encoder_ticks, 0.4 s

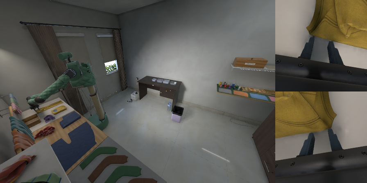R joints 43 1 -21 49 19 -91 -105, 953 -101 62, -4 8 -100, 86 51 0, 35. L joints 60 20 -85 68 66 -70 -10, 879 36 67, 4 -8 -100, -86 -51 1, 36. Torso joints 935. Base. Camera -397 2035 1098, -31 -82 -48, -92 39 -6
2538,2058,1812,2609,2269,1013,849,35,2733,2276,1083,2817,2805,1255,1934,36,935,0,0,2048

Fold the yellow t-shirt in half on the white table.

2546,2048,1807,2554,2267,1056,839,35,2724,2251,1072,2761,2807,1287,1910,36,935,0,0,2048
